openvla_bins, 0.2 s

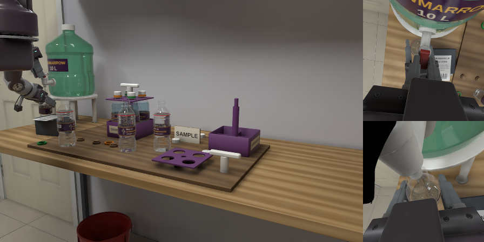R -642 -87 1387, 17 34 93, 95 18 -24, 58. L -648 -211 1318, 19 84 51, 88 9 -47, 17. Base. Camera 315, 0 -98 -20

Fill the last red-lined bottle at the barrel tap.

128 128 128 128 128 128 150 128 128 128 128 128 128 39 128 128 128
